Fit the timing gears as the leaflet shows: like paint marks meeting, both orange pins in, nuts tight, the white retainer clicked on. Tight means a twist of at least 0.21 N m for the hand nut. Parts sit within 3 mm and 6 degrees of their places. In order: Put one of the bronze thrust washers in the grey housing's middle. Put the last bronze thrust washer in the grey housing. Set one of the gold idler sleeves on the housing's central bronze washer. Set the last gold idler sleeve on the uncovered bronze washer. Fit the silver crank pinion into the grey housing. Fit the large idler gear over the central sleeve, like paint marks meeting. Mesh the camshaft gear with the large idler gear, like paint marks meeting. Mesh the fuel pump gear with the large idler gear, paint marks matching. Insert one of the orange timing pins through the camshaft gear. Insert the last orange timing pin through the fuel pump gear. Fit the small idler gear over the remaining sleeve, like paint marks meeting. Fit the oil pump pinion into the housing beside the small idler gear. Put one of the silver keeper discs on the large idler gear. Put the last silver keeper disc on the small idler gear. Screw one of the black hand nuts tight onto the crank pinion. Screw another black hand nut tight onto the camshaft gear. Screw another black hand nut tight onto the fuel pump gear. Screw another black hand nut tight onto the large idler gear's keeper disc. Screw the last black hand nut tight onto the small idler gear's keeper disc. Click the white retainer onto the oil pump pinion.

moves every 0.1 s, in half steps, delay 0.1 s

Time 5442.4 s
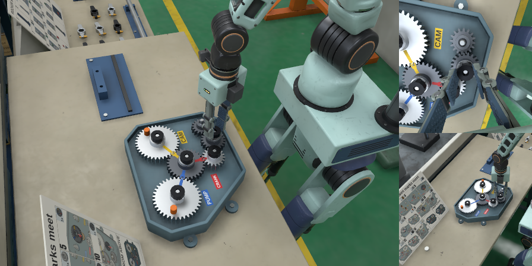C549 R524679410500600500572500570031e570534417

hold
hold
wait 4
R500500500500500500478
hold
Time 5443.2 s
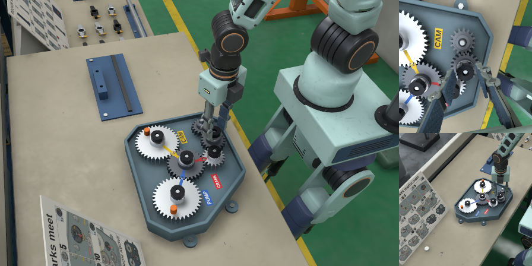C549 R524679410500600500572500570041e570534417

hold
hold
hold
hold
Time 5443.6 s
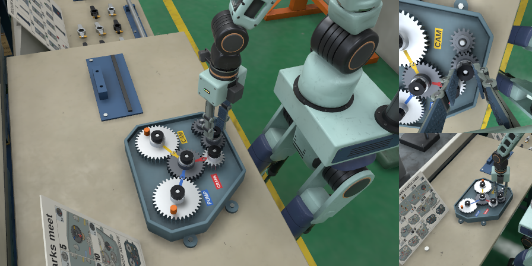C549 R524679410500600500572500570032e570534417

hold
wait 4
R500500500500500500514
R500500500500500500509
hold
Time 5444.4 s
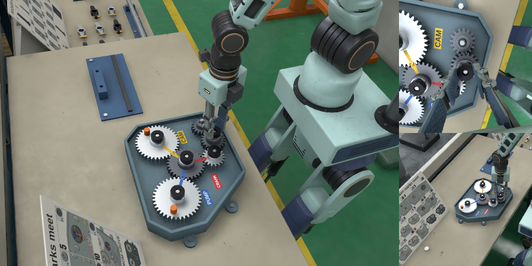C549 R524679410500600500572500570033e570534417

hold
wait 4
R500500500500500500478
hold
hold
